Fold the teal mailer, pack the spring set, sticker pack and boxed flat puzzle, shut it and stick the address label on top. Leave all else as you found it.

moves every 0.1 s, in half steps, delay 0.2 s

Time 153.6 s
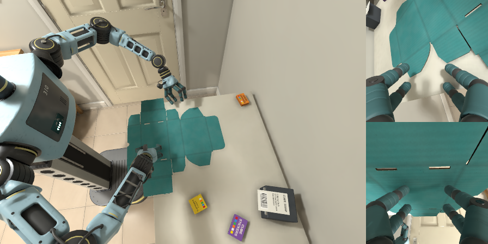C561 R447707323492582557401500486057t519463631i519537631m481537631r481463631e429622229 L481701395541568439422561515058t519537631i519463631m481463631r481537631e390631447

R487520496505500466500e482518481 L530506503447468527500
R487520496506498462500 L533508503449468529500e510552469
R489518498509498459500 L534508502449468529500e507556466
R490518496507498460500t500500501 L531510496450470524500e504564460
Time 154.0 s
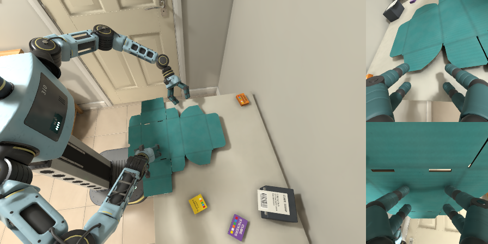C561 R446708324503582558402514485057t518463631i519537630m481537631r481463631e429622229 L485702395544554429414548483058t519537631i519463631m481463631r481537631e393638443

R494516497506500470500i500501501 L523514478445480506500e498582443
L517518456444488486500e499596422
L512520435454494479500e497590418
L512516420473496482500e498570426
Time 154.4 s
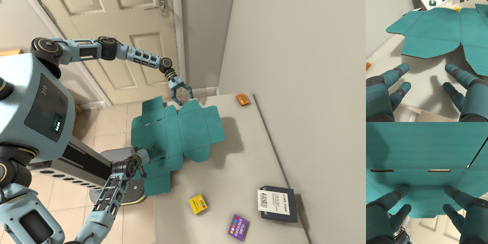C561 R444708323519577560407534486058t518462631i519536630m481537631r481463631e422630224 L490703393550537421414529459058t519537631i519463631m481463631r481537631e394648437

Ri500502502 L511508412487498491500e498548443
R506514500500500503500t501501500i500502502 L511504412
R508514500499500516500t502500500 L508500430501500496500
R511514500497500533500 L504494460504502493500
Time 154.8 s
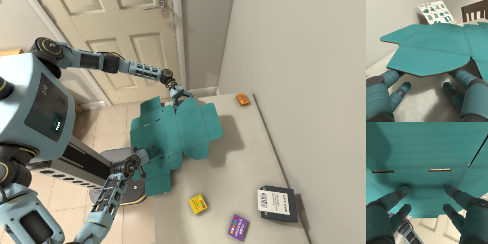C561 R444709323520577560408536485057t517464631i519538631m481537631r481463631e421631223 L492704382553519417417529453057t519536631i519463631m481463631r481537631e394660425

R517514499496502543500t502499501e549454541 L499486483508506488500
R520514499494502547500e544464541 L496478493512512481500
R517516499494502544500t503500501e532484536 L488462489520520467500t500502500
R511518500496502540500t503498501 L478446485527530454500
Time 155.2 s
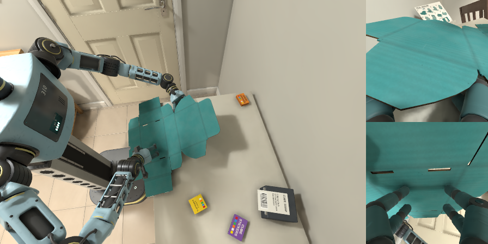C561 R445708323508580559404521484057t517464631i519537632m481537631r481463631e426625226 L493704375552518417417534455057t519536631i519463631m481463631r481537631e394663421

R507518498497502530500i500499500 L470438480528540447500
Rt503496501 L461438477528548447500
Rt504495501i500498499 L455440475527552448500
Ri500497499 L448446473527552451500t500499500
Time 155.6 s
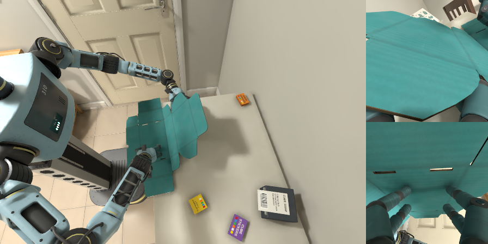C561 R446708324493582557401503484057t517466631i519539632m481537631r481463631e430622230 L489696372542518411424560475059t519539631i519463631m481463631r481537631e393661424

R497518497t504494501 L444452472528550455500
Rt504494501i500496500 L438458472530546459500t500498500e495472534
Rt504493501 L433466472531538461500e482474543
L428474474530528459500e465478549
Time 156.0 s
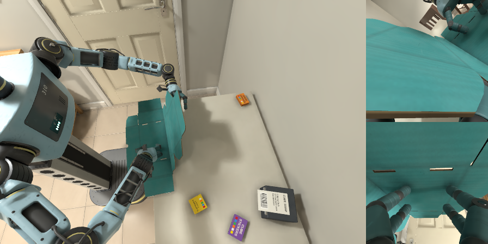C561 R446708324492582557401501484057t518465631i519539631m481537631r481463631e430623231 L480687368522523405441581506059t518538631i519463631m481463631r481537631e394658428

R498518496500502503500t503493501i500496501 L424484476527520457500
L426490477523514458500
Ri500496501 L446496485517510470500
Rt503493500 L470498491
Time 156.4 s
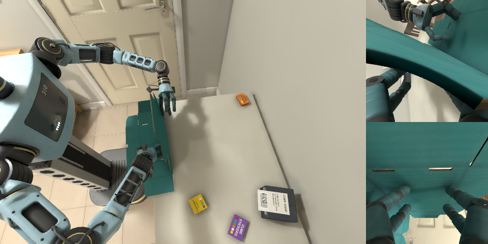C561 R446708324492582557401501484057t519464631i519538631m481537631r481463631e430623231 L468683364514535407465589528057t518536631i519463631m481463631r481537631e389654435

hold
hold
Ri500497501
Rt502494500 Lt501501500
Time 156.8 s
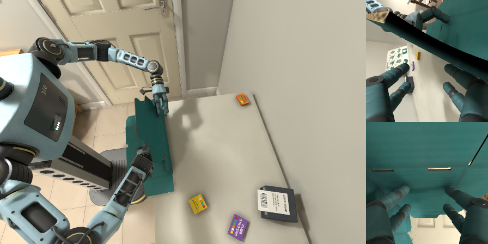C561 R446708324491582557401501484058t519463631i519537631m481537631r481463631e430623231 L463683363515539409475591535057t518536631i519463631m481463631r481537631e384653439

L516504507491494513500
L544510520478482535500
L569520540466468553500
L581530557461456562500
L573538577468450563500t500502501
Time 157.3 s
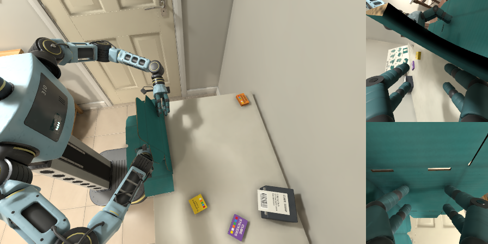C561 R446708324491582557401501484058t519463631i519537631m481537631r481463631e430623231 L465683364515536408469590530057t519536631i519463631m481463631r481537631e385654438

L558542596484450561500e504492504
L535536609510462559500t499501500e502462530
L512522613540478554500
L485510607561494552500
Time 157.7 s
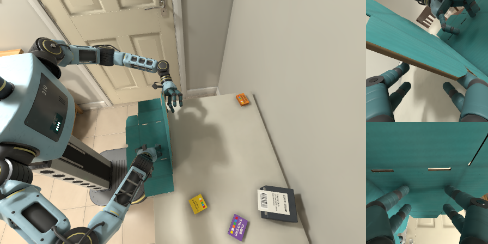C561 R446708324491582557401500484058t519463631i519537631m481537631r481463631e430623231 L477688375527526407436576503059t519538632i519463631m481463631r481537631e388656434

Ri500498502 L461504595572498551500t500499500
L428504565570492552500
L396504526560480548500
R503508497497508503500t501494501i500498501 L370504490550472544500
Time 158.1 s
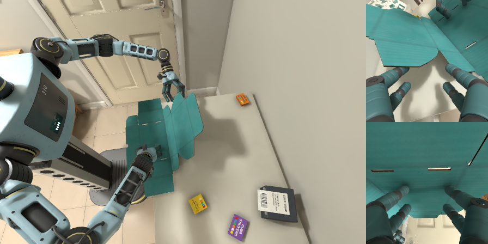C561 R446708324491582557401500484058t519463631i519537631m481537631r481463631e430623231 L477692391525552418418556510059t518538631i519463631m481463631r481537631e389645442

R501490496492516506500 L356504466541466538500
R507480498485536510500t501495501 L350504455538464536500
R514480500476562516500i500500499 L348504451536464534500
R520488502470584521500t500503500i500501499 L356510437535466527500
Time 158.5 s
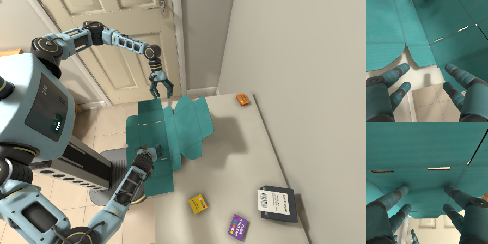C561 R446708324491583555401499486059t519461631i519536632m481537631r481463631e430622231 L457693395514583445404524512058t519537631i519463631m481463631r481537631e379634451

R523496505465594522500t499505499i500502499e531478546 L377518409532470516500
R527500506464598524500e536488558 L400528384531476505500e542544476
R531502507464600524500e536492567 L415532368531478499500e572574455
R533504506464600524500e533498573 L422534364531480496500e593594431
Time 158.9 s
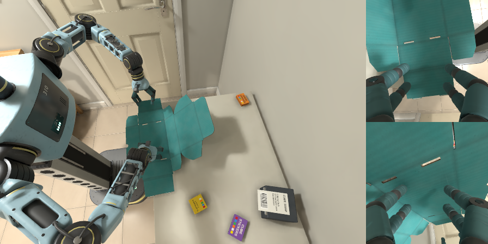C561 R449706324501590543404489526059t519460632i519536631m481537631r481463631e434618235 L434696386509594466400508496058t519537631i519463631m481463631r481537631e372630454

R530506506464600524500e532502577 L422532364531478496500
R529508508463600522500e530506583 L429536368532480486500
R527514506463596522500e525514587 L441542370536482471500
R521524506469580518500e518520574 L460550391533486459500
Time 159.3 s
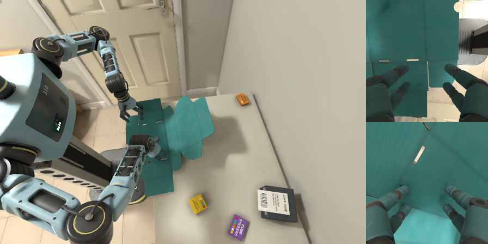C561 R455706324506598521435488575058t519463631i519537631m481537631r481463631e439617246 L421702366512598484402510486058t519537631i519463631m481463631r481537631e385644444

R513534504481550512500 L479554420524492460500
R504534501 L496548455515496470500
R500522500 L506532481
R499518499500502500500 L514516497
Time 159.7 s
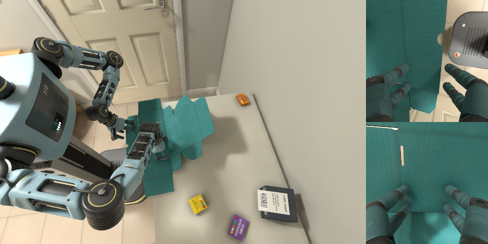C561 R459710325500600501477499597058t519463631i519537631m481537631r481463631e442620258 L414709348530595505407530481058t519537631i519463631m481463631r481537631e397661421

Rt500501500 L520506502
L520498502
L517490502
Rm500501501 L514482502
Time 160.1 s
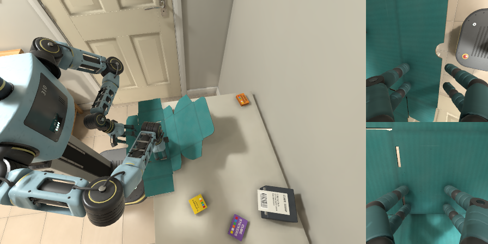C561 R459711325500600500480500598058t519462631i519536631m481536631r481463631e443621259 L415713345536593508409537481058t519537631i519463631m481463631r481537631e398663417

L513474504
Rt500502501i500501501 L513466504
L516460504r500499500
L521454504t500497500i500504500m500504500r500495500
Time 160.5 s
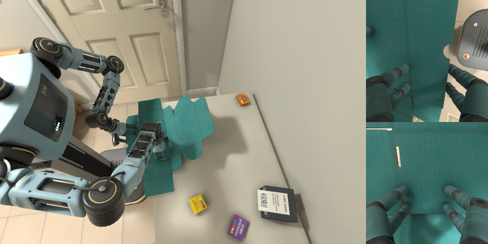C561 R459711325500600500480500598058t519462631i519537631m481537631r481463631e443621259 L418711346536593507409537482059t519538631i519463631m481463631r481538631e399662418

Ri500501501m500501501 L531448505t500492499i500511499m500511499r500488499
L541444506t500486498i500519497m500519497r500480497
Rt500502500m500502501 L553446508t500483497i500520495m500520495r500476495
L561454511t500492499i500508498m500508498r500487498e524472506
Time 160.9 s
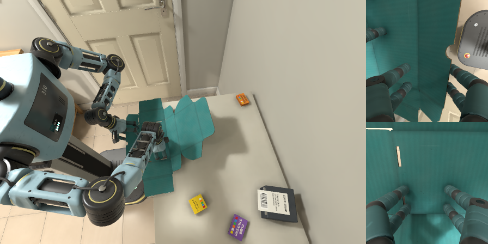C561 R459711325500600500481500598058t519462631i519537631m481537631r481463631e443621259 L420704347536593507409537482056t518539631i519467631m481467631r481539631e400660418

L565464512t500492500i500505500m500505500r500489499e523470508
Rt500502500i500501500 L570476513t500495500i500500501m500500501r500494500e522472509
Ri500501500r500499501 L571488515t500496500i500498502m500498502r500495500
L571502515r500497500
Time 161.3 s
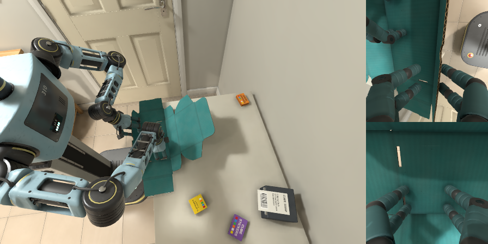C561 R459710325500600500481500598058t519463631i519537631m481537631r481463631e443621259 L429697348536593507409537482029t518527630i519482628m481482628r481526630e404656419

L571516515t500498500i500497501m500497501r500498500
Rt499502500m500501500 L557522512t500499500i500497501m500497501r500499500
Rr500498500 L537516507i500497501m500497501
L506496503t500505500i500489501m500489501r500507500
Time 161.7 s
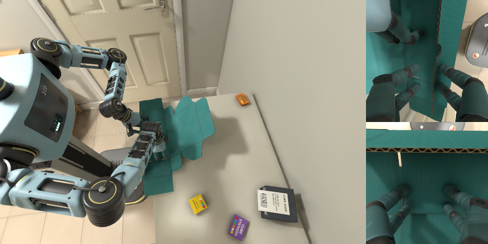C561 R459711325500600500481500598058t519463631i519537631m481537631r481464631e443621259 L439696350536593507409537482029t518526631i519481630m481481630r481525631e406653420

L470470497499500501500t500509500i500486500m500486500r500510500
L455450516488502513500i500488500m500488500
Rr500498501 L461440554471504533500t500498500i500501500m500501500r500498500
L482450598453506541500t500491500i500509500m500509500r500492500
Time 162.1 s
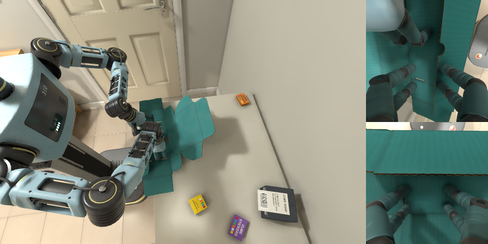C561 R459711325500600500481500598058t518463631i519537631m481537631r481464631e443621259 L443697351536593507409536481044t518531631i519472631m481472631r481530631e406653421

Rr500497501 L503472634445508536500
Rt500501501i500500501 L518494654440508523500t500507500i500492500m500492500r500507500e346416644
L526508662440508515500
Rr500497501 L544524651444504507500r500509500
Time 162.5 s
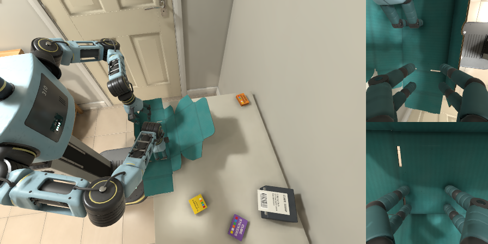C561 R459711325500600500481500598058t518463631i519537631m481537631r481464631e443621259 L438689362518598487403515479037t518527631i519474631m481474631r481527631e394647437

L568544629451502503500
L591568602460500498500
L606588572470500497500
Rm500502501 L592582545479500496500
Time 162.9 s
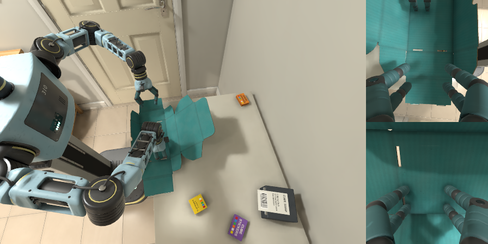C561 R459711325500600500481500598058t518463632i519536631m481536631r481463631e443621259 L444692387510589455402501480057t518537631i519464631m481464631r481536631e375636452

Rt500502500 L559556519
Rt501502500m500503501
Rt501502499i500502501
hold
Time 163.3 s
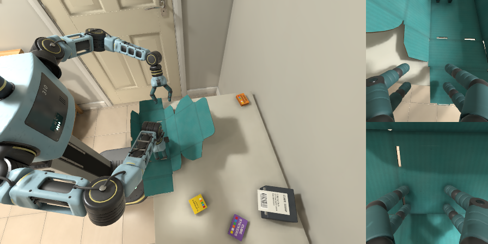C561 R459711325500600500481500598058t518463632i519536631m481536631r481463631e443620259 L459704397511581442402499480058t518537631i519463631m481463631r481537631e380644446

Rt500501499r500498500
hold
Rt500499500
Rm500504500 L503502497
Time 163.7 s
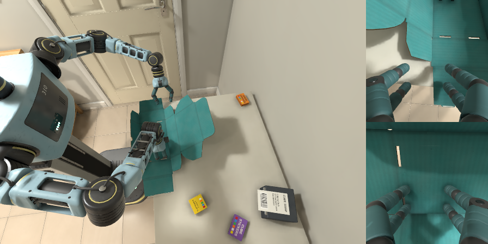C561 R459711325500600500481500598056t519465631i519536631m481536631r481463631e443620259 L460705397511581442402499480058t518537631i519463631m481463631r481537631e381644446

Rt500498500
Rt499498501
Ri500503500r500499501
Rt499498501
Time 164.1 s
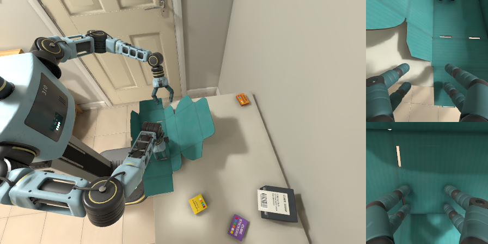C561 R459711325500600501481499598056t519464631i519536631m481536631r481462631e443621259 L460705396511581442402499480058t518537631i519463631m481463631r481537631e381645446

hold
hold
L516504471500502500500
Rt500497501 L528508447500504500500
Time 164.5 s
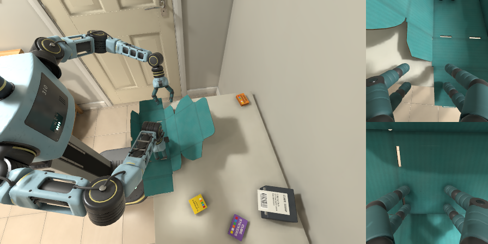C561 R459711325500600500481500598056t518464631i519536631m481537631r481463631e443621259 L460705396511581442402499480058t518537631i519463631m481463631r481537631e381645446

L515508432
Ri500504501 L484506435
Rt500497500 L444500445503502500500
L422494449507502501500
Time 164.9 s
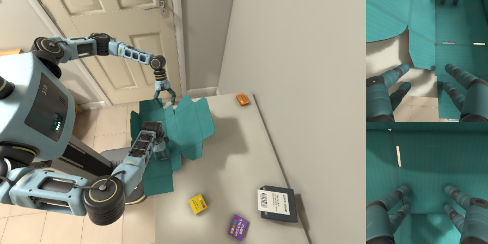C561 R459711325500600499481501598056t519464631i519536631m481537631r481462631e443620260 L463706390510581442402499482058t518537631i519463631m481463631r481537631e385647443

Rm500503501 L426486436519502504500
Rt500497500 L445482415533502506500i500502500
Rt500497500r500500501 L477488399548500510500
Ri500505501r500501500 L504500394561500511500i500503500e613524420
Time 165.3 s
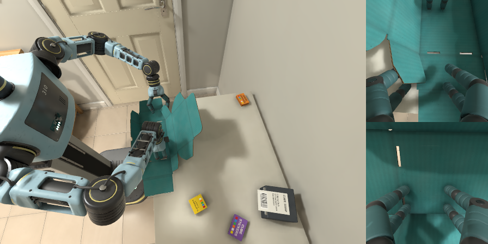C561 R459711325500600500481500598057t519463631i519536631m481537631r481462631e443620260 L453706382510583445402500482060t518537631i519461631m481463631r481537631e381646445

L526512399564500511500i500504500
L537516411560502509500
L531514438544500506500i500501501
Rt500498500 L517506470
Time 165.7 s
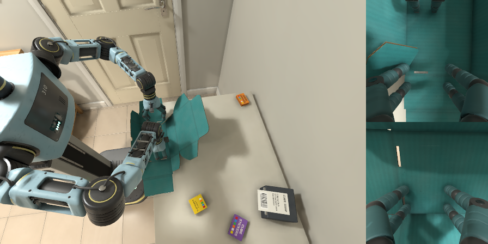C561 R459711325500600500481500598058t519462631i519537631m481537631r481463631e443621259 L451706366504596472402499482057t518537631i519464631m481463631r481537631e395649435

L500498506501500499500
Rm500502500 L484490540479500496500i500499500
Ri500504500 L470486582452500493500i500498500
Rm500501500 L456482617435502491500
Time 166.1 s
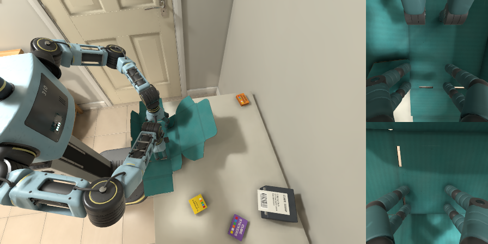C561 R459711325500600501481499598058t519463631i519537631m481538631r481463631e443620259 L454707359502599490402500482056t518537631i519465631m481463631r481537631e405650424

L438488634433506489500i500498500
L418494629442510489500
Rr500500501 L394504607457516493500
Rr500500501 L375510583473522497500
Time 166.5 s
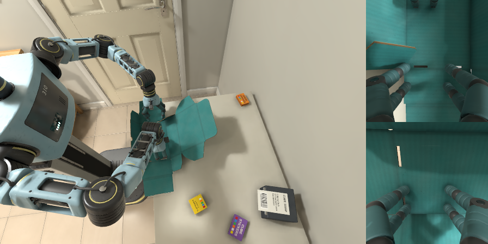C561 R459711325500600500481500598058t519463631i519537631m481538631r481463631e443621259 L449705371505594465402499483057t518537631i519464631m481463631r481537631e385646443

Rm500501501 L363512558484530499500
L360510538492534500500
Ri500505501 L362508519494538500500
L368504500497538503500
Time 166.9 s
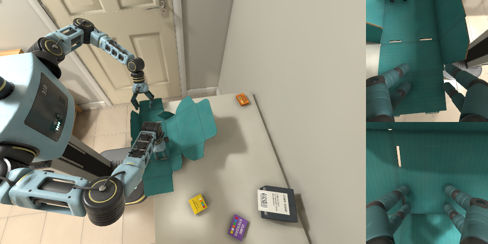C561 R459711325500600500481500598058t519463631i519537631m481537631r481463631e443621259 L429706389503582443400500494058t518537631i519463631m481463631r481537631e365633454

L396502468499532501500
L432500441499524501500
L472500422
Rr500501501 L509500420
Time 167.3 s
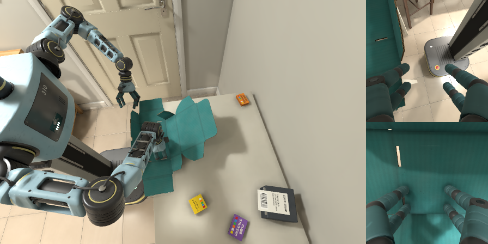C561 R459711325500600500481500598058t519462631i519537631m481537631r481463631e443621259 L408707391492581442401500514058t518537631i519463631m481463631r481537631e357622457

L546498448501496501500
Rt500499501 L578498475501486501500
Ri500506501 L591496479511476500500e545548484
L588494459520468499500
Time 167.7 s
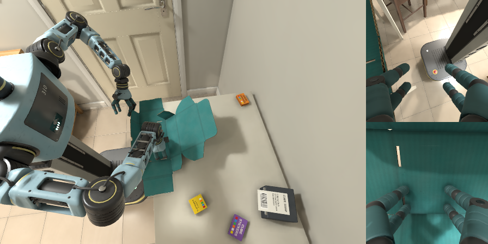C561 R459711325500600500481500598058t519463631i519537631m481537631r481463631e443621259 L406707379489581442402500520057t518537631i519463631m481463631r481537631e360629455

L563494427538462500500
Rt500499500 L538496404551458501500i500499499
L515498393558462500500
L501502394558470500500i500496500
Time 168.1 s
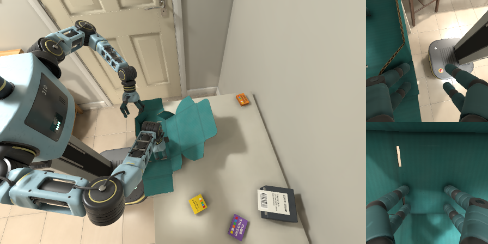C561 R459710325500600500481500598058t519463632i519537631m481537631r481463631e443621259 L419706374496586449400498504056t518537631i519465631m481463631r481537631e368639452

Ri500506500r500501500 L491504407552480500500
Rm500501500 L486506424544488503500
Rt500499499m500499500 L487504452530494503500
Rm500499500 L491498478i500501500
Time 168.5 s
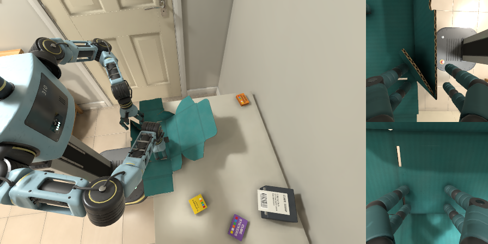C561 R459710325500600500481500598058t519463632i519537631m481538631r481463631e443621259 L421707358502598478401499485059t518537631i519462631m481463631r481537631e385655437

L500470494507500498500
Rt500498500 L506438500503500494500i500502500
Rr500500501 L513404498505500491500
Ri500505501 L510392493507500487500e552470486
